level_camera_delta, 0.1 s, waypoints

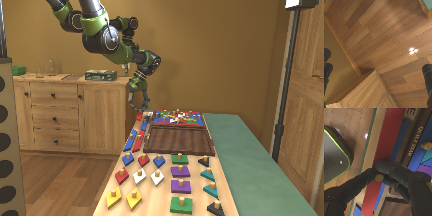R -94 342 1287, 10 99 4, 94 -10 33, 3, tips 0 -11 145, 12 5 146, -12 12 147. L -153 171 1659, 33 88 34, -61 48 -63, 126, tips 0 75 145, 12 -74 147, -12 -74 147. Base. Camera 427, 1 25 97, 100 -4 0

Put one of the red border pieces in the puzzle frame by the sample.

R560490460508440490497t500503499i500500500m500493497 L500501499500500500500 B500500500
